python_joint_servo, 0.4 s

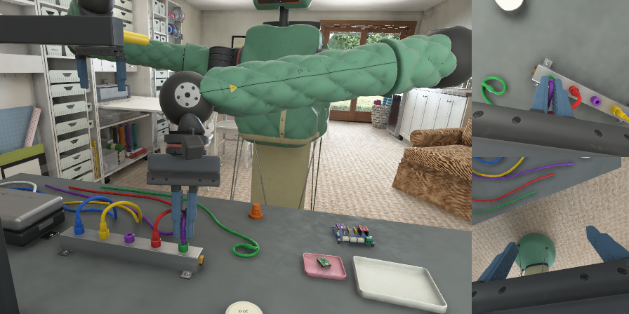R joints 104 66 -90 118 -79 98 -127, 650 -353 259, 0 0 -100, 0 -100 0, 110. L joints 94 23 -102 84 79 -78 84, 920 32 65, 25 9 -96, 35 -94 0, 8. Torso joints 530. Camera 1301 242 316, -91 -30 -28, -33 94 4
right.servo_j([1.823, 1.155, -1.574, 2.068, -1.379, 1.717, -2.216])
right.gripper.move(0.110)
left.servo_j([1.637, 0.407, -1.776, 1.466, 1.374, -1.353, 1.458])
left.gripper.move(0.008)
torso.move(0.530)

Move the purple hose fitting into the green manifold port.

right.servo_j([1.822, 1.154, -1.575, 2.066, -1.379, 1.717, -2.217])
left.servo_j([1.626, 0.404, -1.777, 1.460, 1.368, -1.347, 1.457])
left.gripper.move(0.000)
